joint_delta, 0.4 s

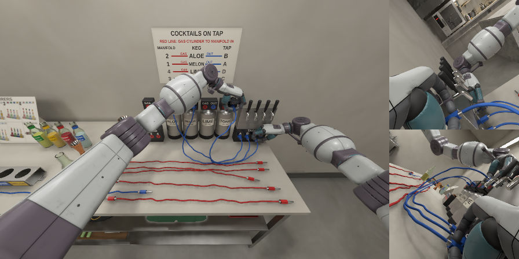R joints 76 46 -53 49 137 -81 -105, 810 -383 49, 19 53 -83, 1 84 54, 1, tips 25 41 134, 27 70 136, 9 55 79. L joints 95 5 -57 60 92 -67 -46, 840 -226 246, 6 -25 -97, -2 97 -25, 2, tips 26 -41 134, 28 -69 136, 9 -56 79. Torso joints 490. Base. Head 0 38. Camera 196 0 608, 79 0 -61, 0 -100 0

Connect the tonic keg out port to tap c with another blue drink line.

R481521505542516551482499t502520489i504481488m500500500 L496514493536472530509498t502481490i503519487m500500500 B500500500
